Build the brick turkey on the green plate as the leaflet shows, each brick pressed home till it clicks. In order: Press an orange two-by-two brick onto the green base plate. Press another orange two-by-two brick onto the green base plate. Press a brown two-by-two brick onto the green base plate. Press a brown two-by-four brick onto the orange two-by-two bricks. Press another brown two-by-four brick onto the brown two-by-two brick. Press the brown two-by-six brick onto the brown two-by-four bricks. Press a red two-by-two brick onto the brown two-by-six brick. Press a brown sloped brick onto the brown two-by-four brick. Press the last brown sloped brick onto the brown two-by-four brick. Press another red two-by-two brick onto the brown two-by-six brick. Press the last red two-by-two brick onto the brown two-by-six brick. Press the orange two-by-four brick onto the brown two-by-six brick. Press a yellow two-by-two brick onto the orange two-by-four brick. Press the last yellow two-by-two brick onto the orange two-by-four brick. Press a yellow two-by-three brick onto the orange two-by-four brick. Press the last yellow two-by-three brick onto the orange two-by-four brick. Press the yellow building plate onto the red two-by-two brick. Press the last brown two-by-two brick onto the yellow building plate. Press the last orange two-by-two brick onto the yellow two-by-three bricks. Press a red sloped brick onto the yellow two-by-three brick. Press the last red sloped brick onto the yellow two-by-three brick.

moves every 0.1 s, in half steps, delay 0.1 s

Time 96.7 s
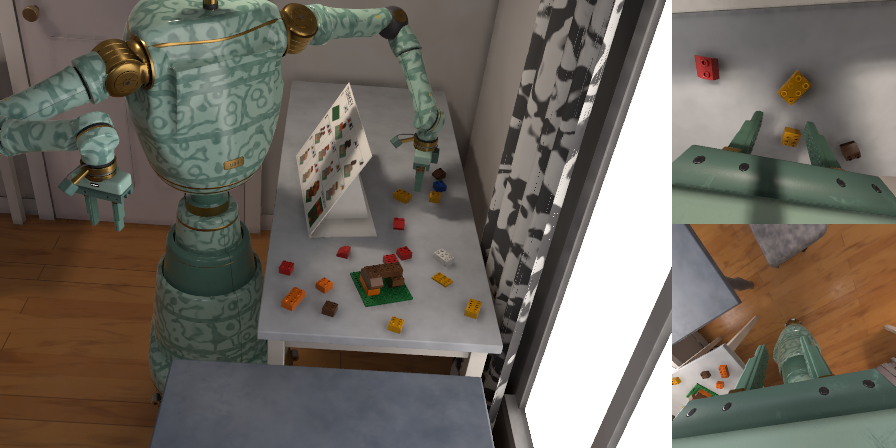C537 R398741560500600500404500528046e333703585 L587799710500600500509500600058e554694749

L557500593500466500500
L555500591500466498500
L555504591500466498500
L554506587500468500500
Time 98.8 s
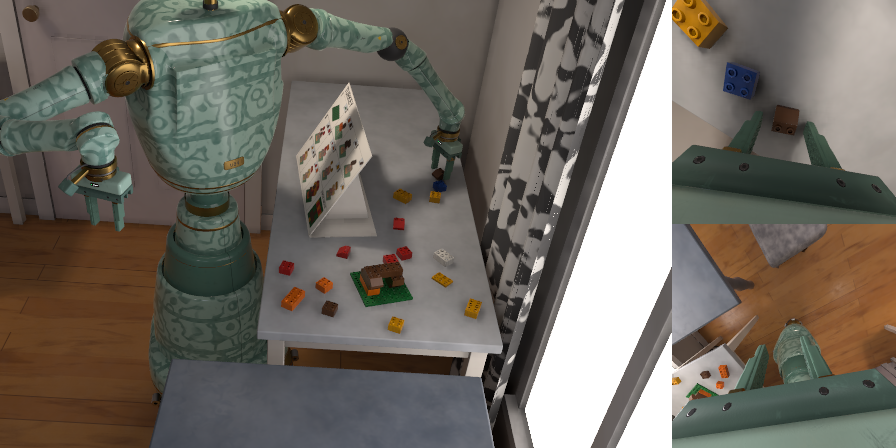C537 R398741560500600500404500528046e333703585 L607813743500600500454500589058e555708741

L500504500500500500460
L500502500500500500490
L500502500500500500490
L500502500500500500490
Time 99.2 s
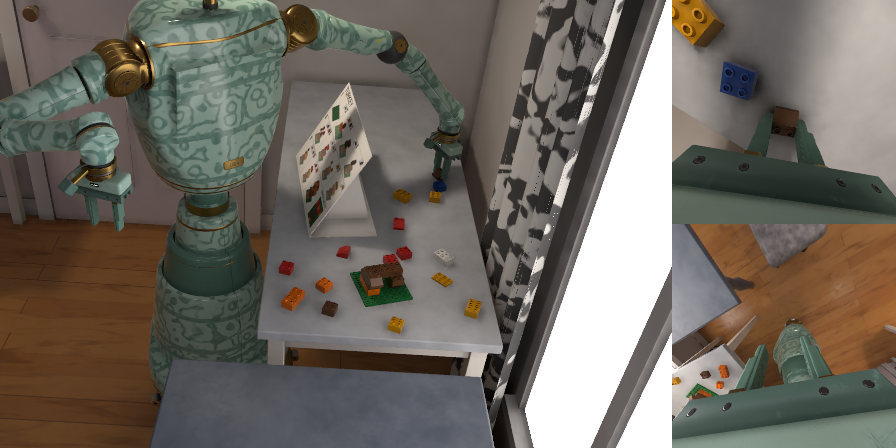C537 R398741560500600500404500528046e333703585 L607814744500600500454500589030e555709740

hold
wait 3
L497478495500512500500
L495454485500526500500
L484448454500536500500
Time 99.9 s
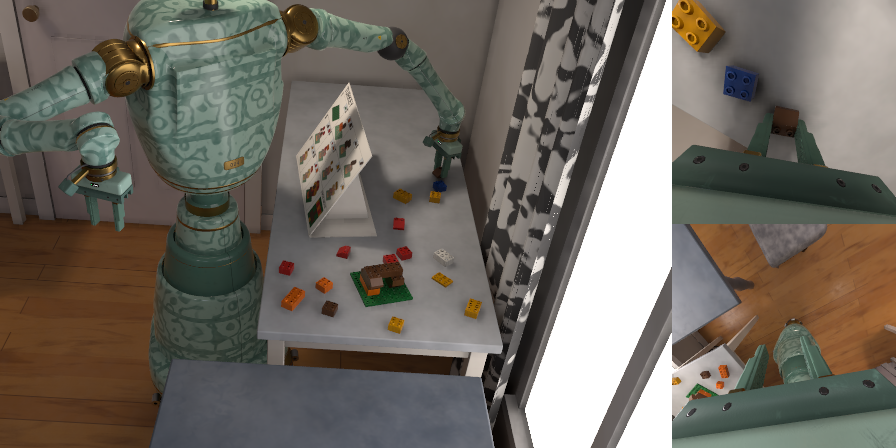C537 R399741560500600500404500528046e333703585 L607809742500600500462500593030e555703744

L471456424500544502500
L467468409500550502500
L466478405500550502500
L465484400500550502500
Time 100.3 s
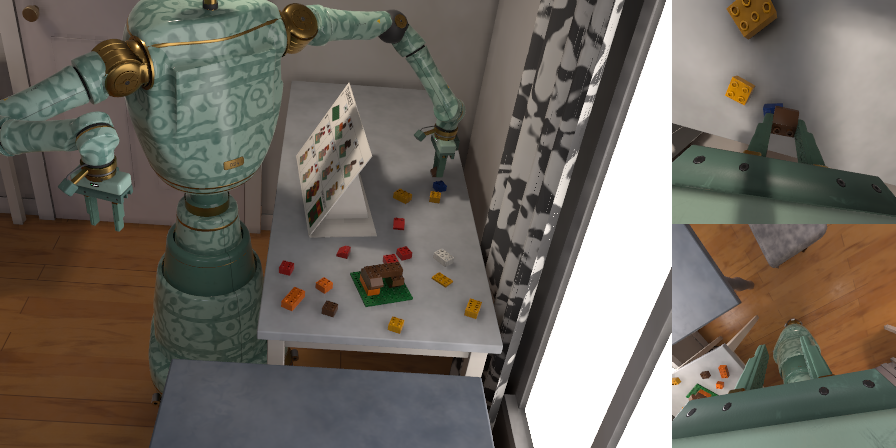C537 R398741560500600500404500528046e333703585 L600802723500600501498499600030e555696747

L465488402498550500500
L463490402498550500500
L465488400500550502500
L465488400500548502500e517510464
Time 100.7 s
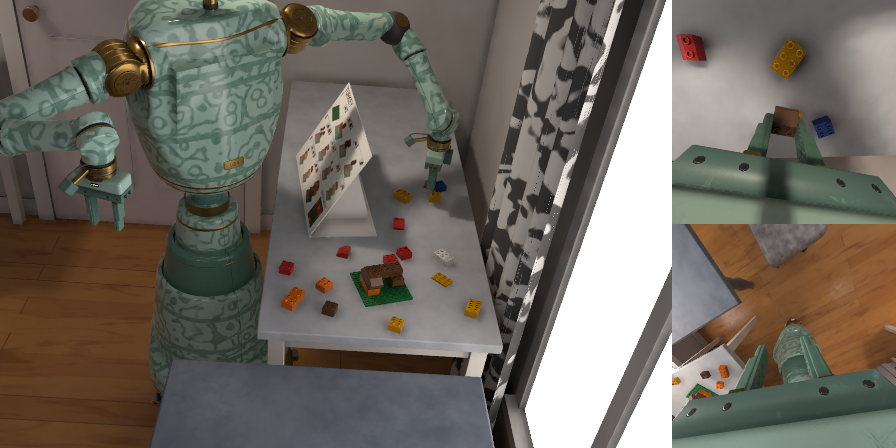C537 R398741560500600500404500528046e333703585 L593799704500600500532500595030e556697745

L465488400500548500500
L465488402500550500500
L462488404500550502500
L465488402500548502500
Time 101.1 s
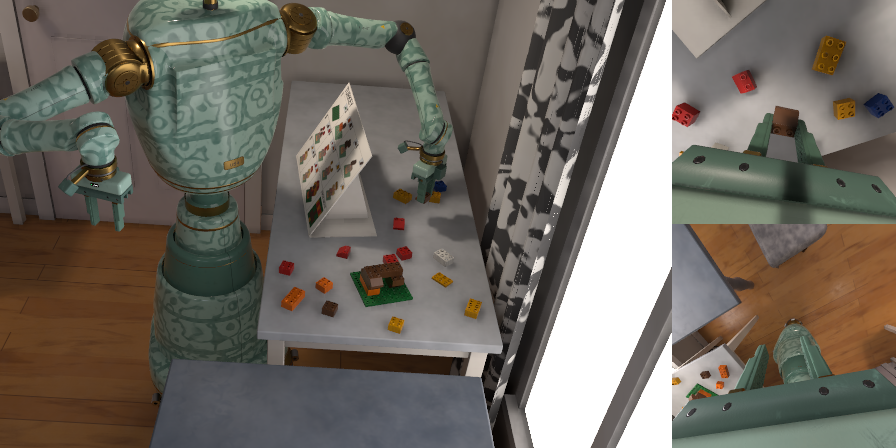C537 R398741560500600500404500528046e333703585 L584796680500600500569500573030e560701734

L465488400500550500500
L463488402498550500500
L461488402498548500500
L460486404500538500500
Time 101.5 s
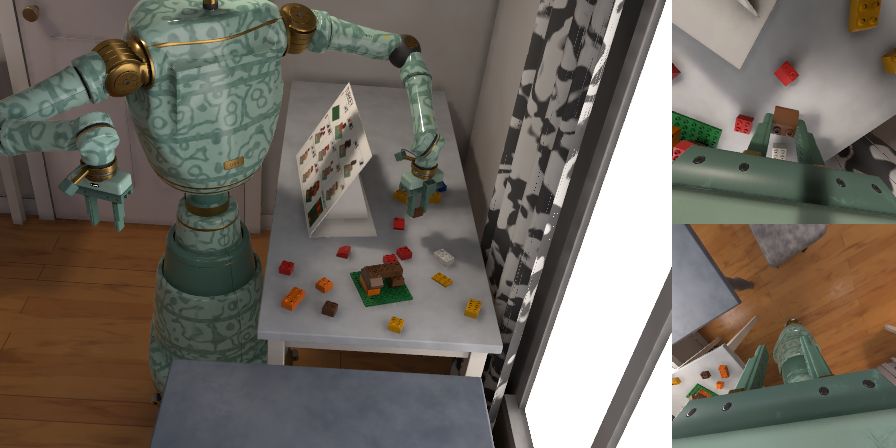C537 R399741560500600500404500528046e333703585 L577794660500600500589500546030e562704724

L460486406500526500500e506510422
L456488407500514500500e502506421
L449488410
L442488415
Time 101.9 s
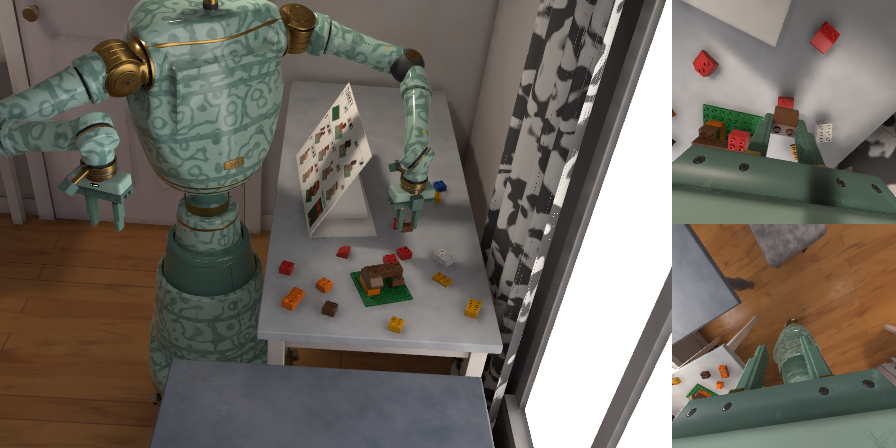C537 R399741560500600500404500528046e333703585 L566791637500600500595500530030e563708702

L437486418498500500500
L430488423
L427494430
L435506444
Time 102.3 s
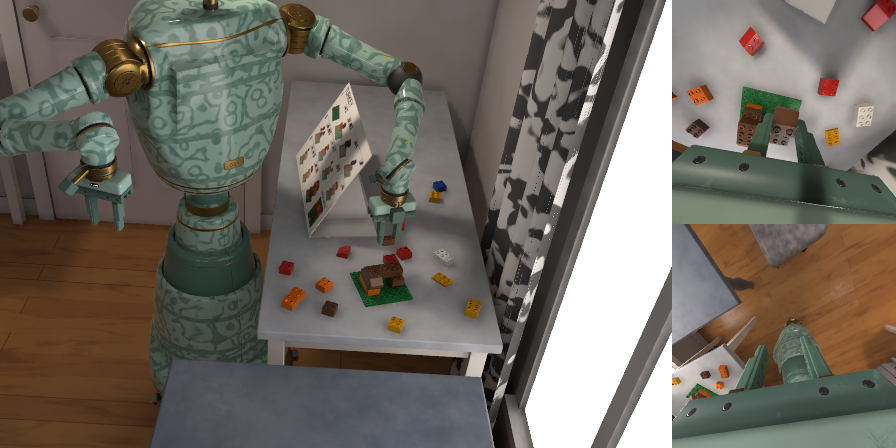C537 R398741560500600500404500528046e333703585 L553789621500600500596500530030e561709690

L447516456
L470524476
L489524492
L498516500
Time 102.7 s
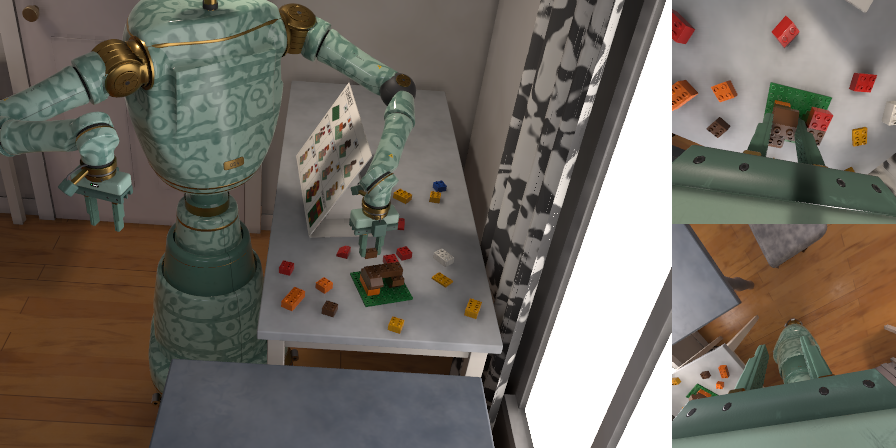C537 R398741560500600500404500528046e333703585 L544794613500600500595500530030e556713679

hold
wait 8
L500500502
hold
L500498502
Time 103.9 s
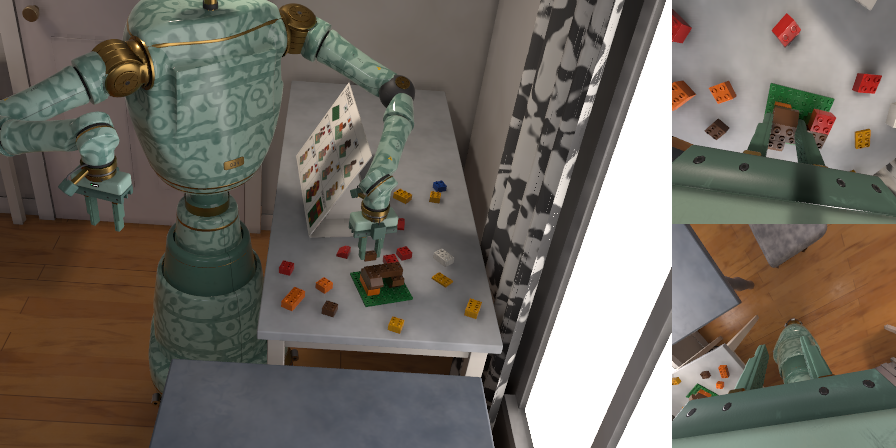C537 R398741560500600500404500528046e333703585 L544795613500600500595500530030e556714679

hold
L500500500
L500508500502502500500
L498516502502504500500
L496522499
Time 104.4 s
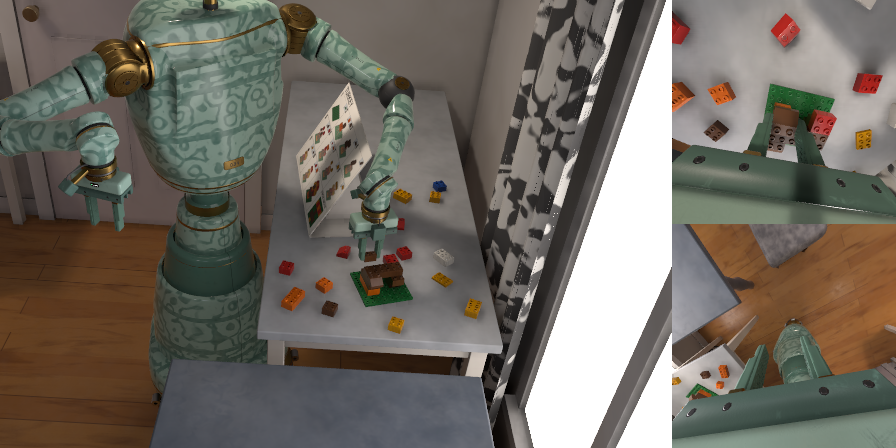C537 R398741560500600500404500528046e333703585 L544796613500600501596500529030e556714679

L498524498
L500518498
L501512496
L500508498
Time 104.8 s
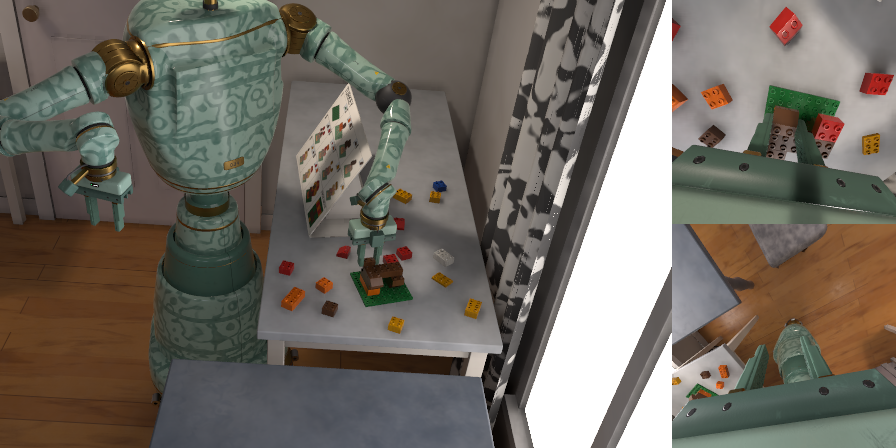C537 R398741560500600500404500528046e333703585 L544801613500600501596500528030e553717677

L500506500
L500504500
L500504500
L500506500
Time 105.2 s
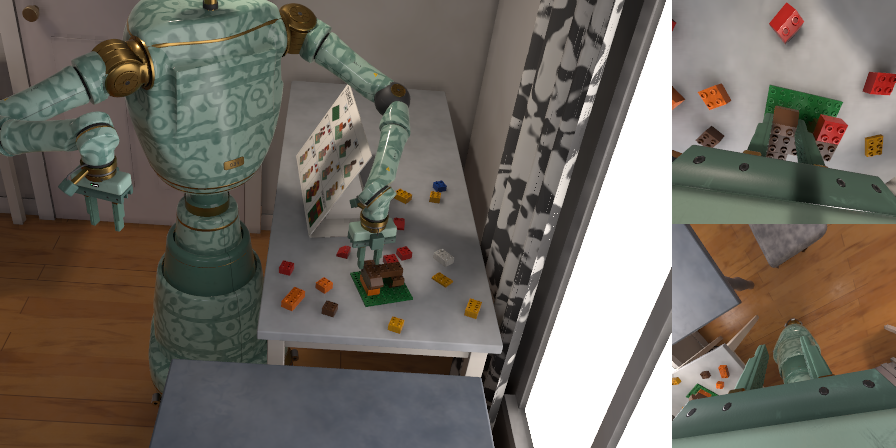C537 R398741560500600500404500528046e333703585 L544802612500600501596500528030e553718677

L500510500
L500512500
L500512500
hold
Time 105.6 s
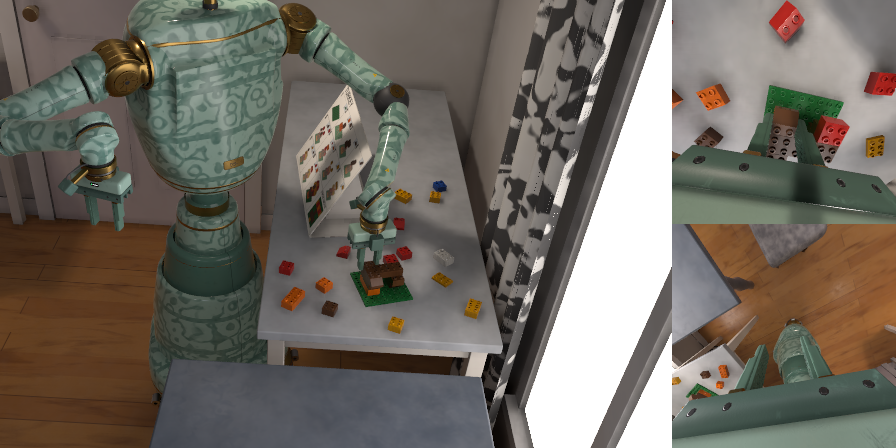C537 R398741561500600500404500528046e333703585 L544803612500600500596500528030e553718677

hold
hold
L500508502
L500506502
L500504500
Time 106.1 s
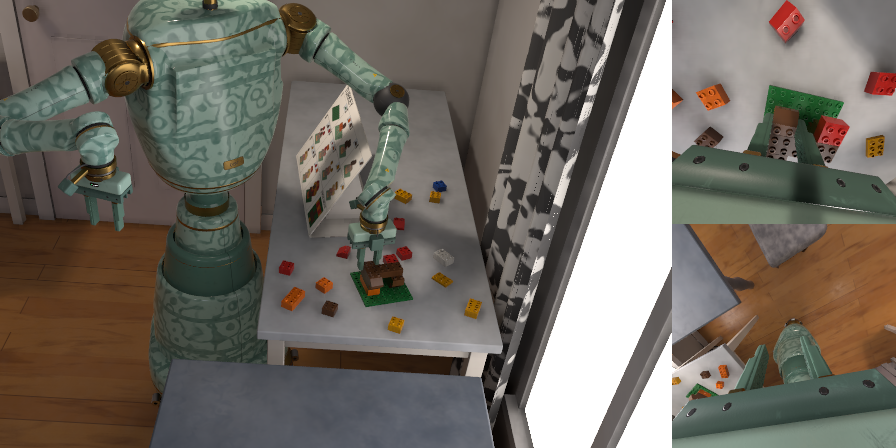C537 R398741560500600500404500528046e333703585 L544803612500600500596500528030e553718677

L500504500500500500514
L500502500
hold
L500496502
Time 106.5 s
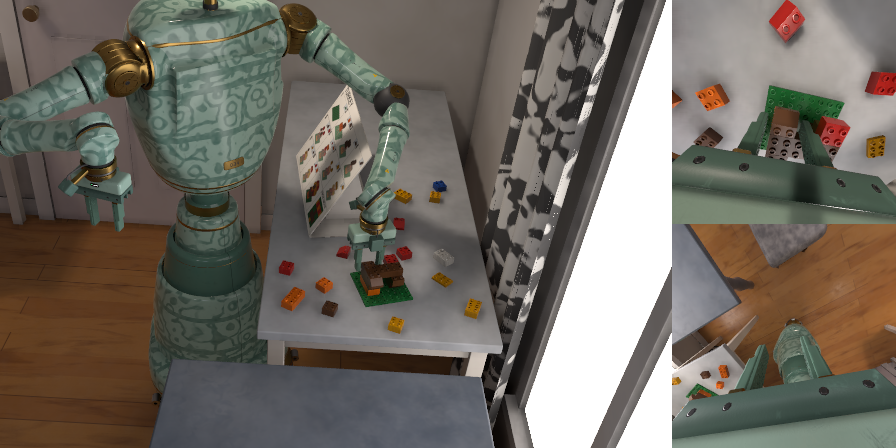C537 R398741560500600500404500528046e333703585 L544803612500600500596500528044e553718677

L500492502
L498474502500504500500
L487458502500510500500e514472502
L454462506500516500500
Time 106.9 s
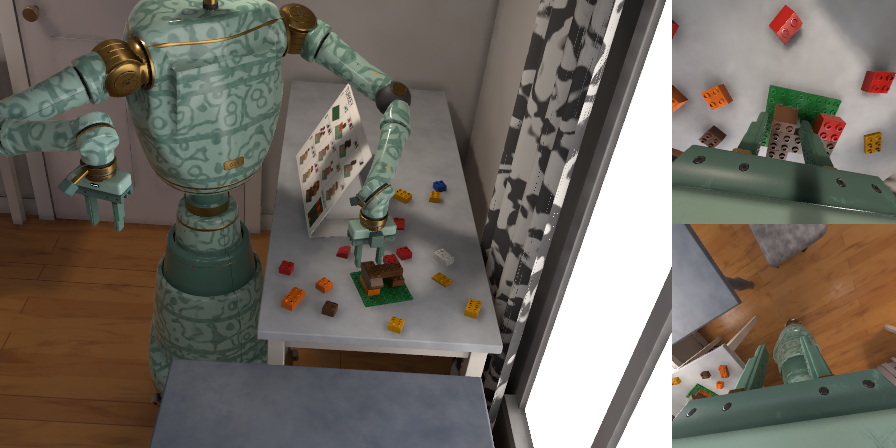C537 R399741560500600500404500528046e333703585 L543799612500600500597500526044e554717678

L419474512502522500513
L402490515502524500500
L400504515500526500500
L398514514500526502500
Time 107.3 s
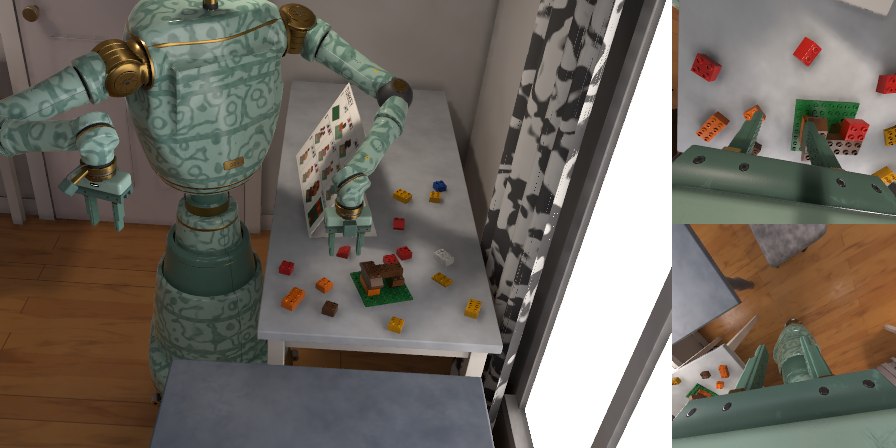C537 R398741560500600500404500528046e333703585 L523795615501600500600499507057e553715675

L398516516500524502500
L400518517500524500500
L402520515500526500500
L417526512500526502500
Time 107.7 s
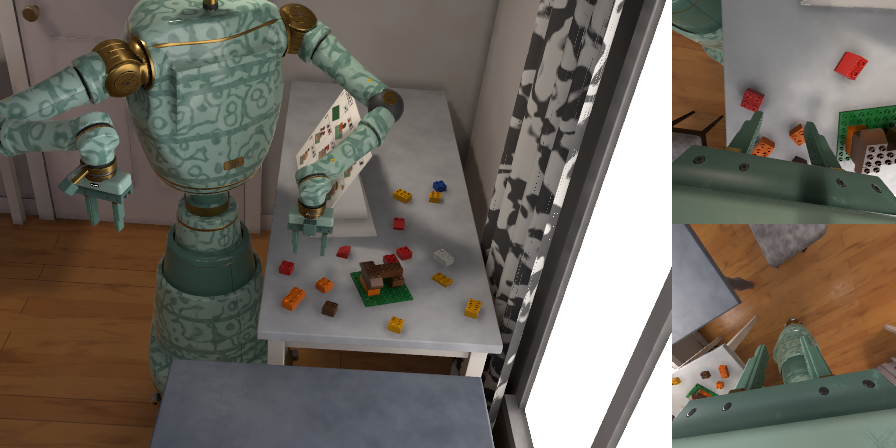C537 R398741560500600500404500528046e333703585 L503799618501600500600499490057e549719670

L439532510500524502500
L466532506500520500500
L487528502500514500500
L496516501
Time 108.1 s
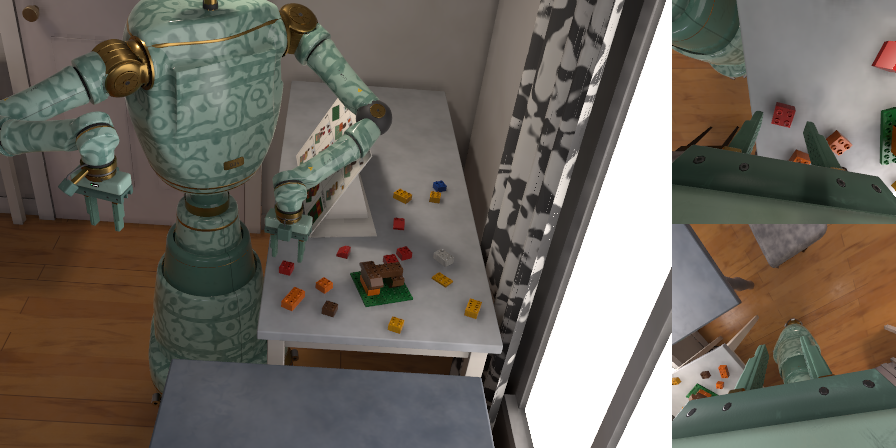C537 R398741560500600500404500528046e333703585 L492806620500600500596500472057e541726665

L500504502500502500500
hold
hold
hold
L502510500498502500500
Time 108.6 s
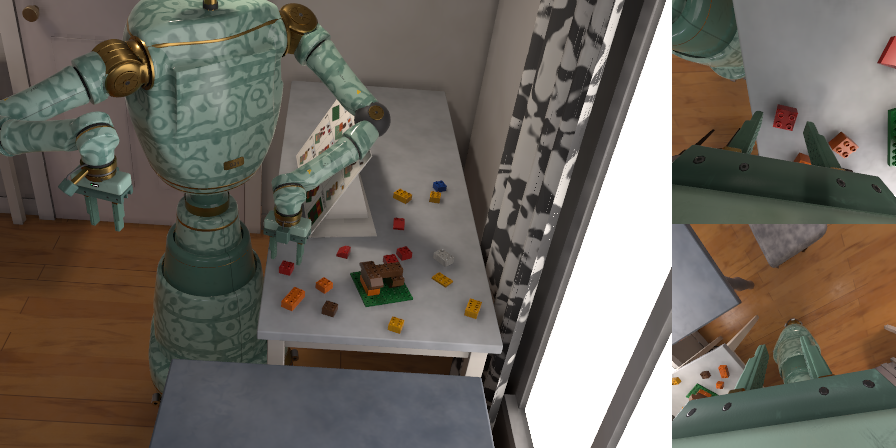C537 R398741560500600500404500528046e333703585 L492807620500600500596500471057e541726665

L504522501498504500500
L502524502
L500522500
L500518500
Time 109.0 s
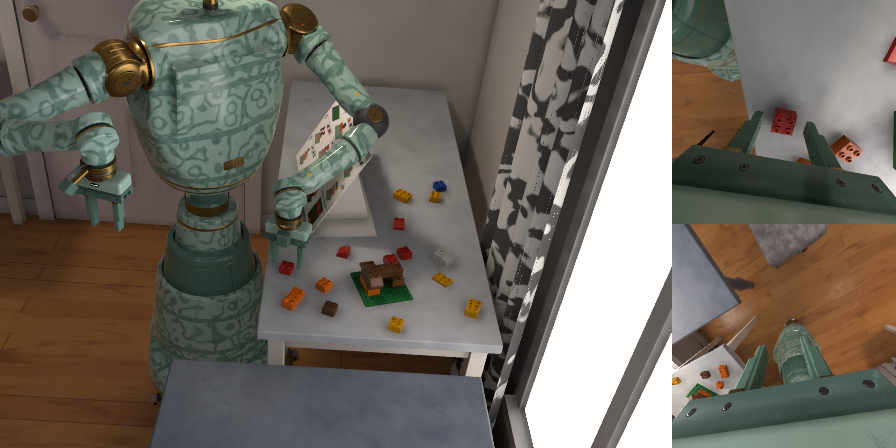C537 R398741560500600500404500528046e333703585 L492811620500600500595500470057e540728666

L500512502500500500460
L500506502500500500460
L500504500500500500460
L500502500500500500490
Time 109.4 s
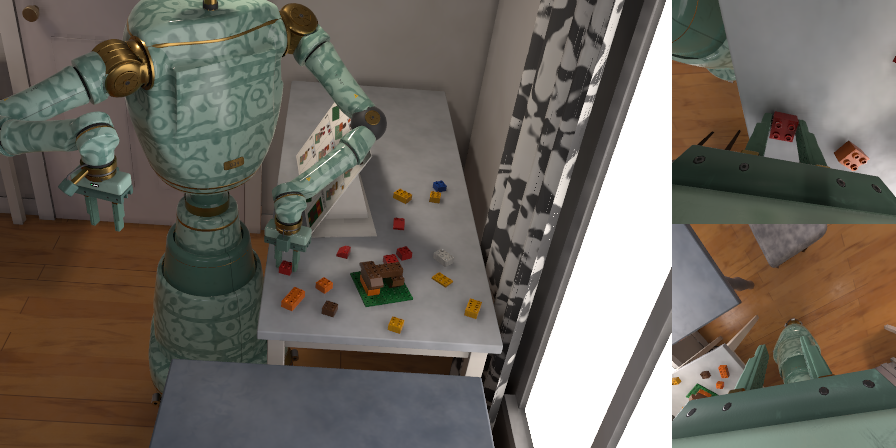C537 R398741560500600500404500528046e333703585 L492814620500600500595500470031e539730666

L500502500500500500490
L500502500500500500490
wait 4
L505476497500496502500
L514452490500490502500
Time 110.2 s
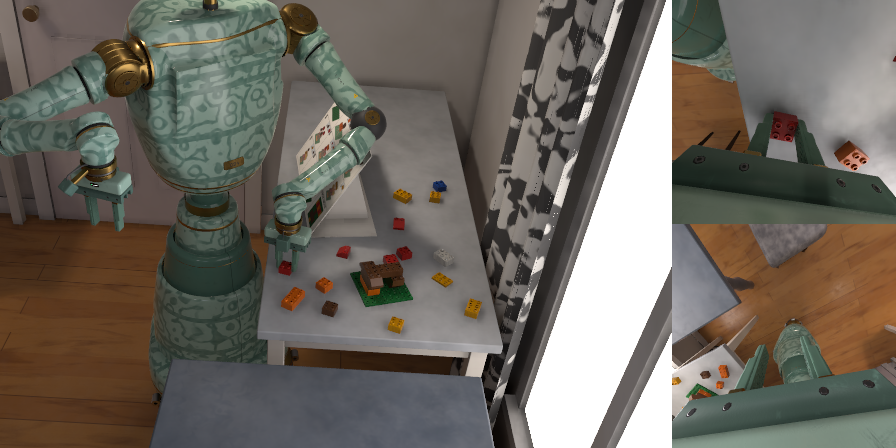C537 R398741560500600500404500528046e333703585 L493812620500600500596500471030e540729666

L541446475500484500500
L569450457500480498500
L583460446500480500500
L591470443500480500500
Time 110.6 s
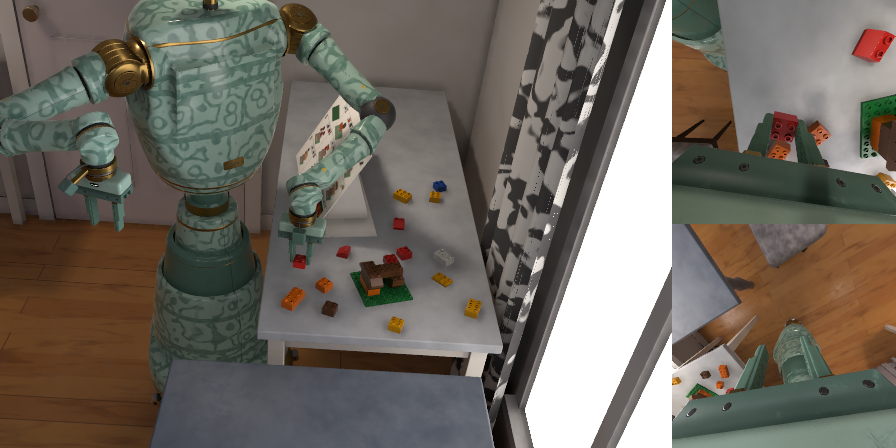C537 R398741560500600500404500528046e333703585 L506801611500600500599500484030e545721666

L594476452500478500500
L597478458500478500500
L601478469500480500500
L605476480500480498500
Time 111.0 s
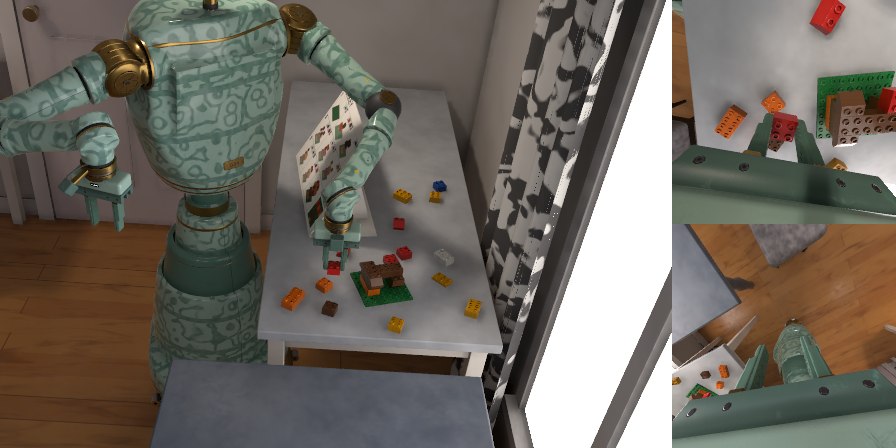C537 R398741560500600500404500528046e333703585 L525797602499600500600501499030e547718666

L607478493498480498500
L608480501498480500500
L607484505500478500500
L602492508500478498500
